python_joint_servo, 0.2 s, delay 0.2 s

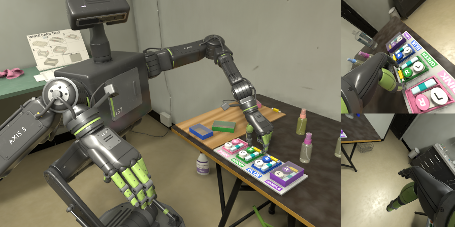R joints 47 75 -12 131 78 -98 43, 381 -328 249, 0 0 -100, 100 0 0, 96, tips 15 -12 123, 21 106 124, 4 106 125, -13 107 122, -28 104 102. L joints 100 60 -122 109 65 -34 36, 495 242 32, 0 0 -100, -90 44 0, 34, tips 15 -13 124, 15 -80 125, 6 -43 72, -10 -41 62, -22 -41 56. Torso joints 300. Base. Camera 709 -628 620, -51 74 -44, 84 53 -8
right.servo_j([0.819, 1.310, -0.213, 2.278, 1.354, -1.712, 0.743])
right.gripper.move(0.096)
right.move_thumb(0.015, -0.012, 0.123)
right.move_index(0.021, 0.106, 0.124)
right.move_middle(0.004, 0.106, 0.125)
right.move_ring(-0.013, 0.107, 0.122)
right.move_little(-0.028, 0.104, 0.102)
left.servo_j([1.752, 1.054, -2.124, 1.896, 1.136, -0.593, 0.630])
left.gripper.move(0.034)
left.move_thumb(0.015, -0.013, 0.124)
left.move_index(0.015, -0.080, 0.125)
left.move_middle(0.006, -0.043, 0.072)
left.move_ring(-0.010, -0.041, 0.062)
left.move_little(-0.022, -0.041, 0.056)
torso.move(0.300)
base.move(0.000, 0.000, 0.000)

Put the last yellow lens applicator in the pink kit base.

left.servo_j([1.761, 1.058, -2.122, 1.901, 1.148, -0.601, 0.622])
left.move_index(0.015, -0.079, 0.125)
left.move_middle(0.006, -0.044, 0.074)
left.move_ring(-0.010, -0.040, 0.065)
left.move_little(-0.022, -0.040, 0.059)
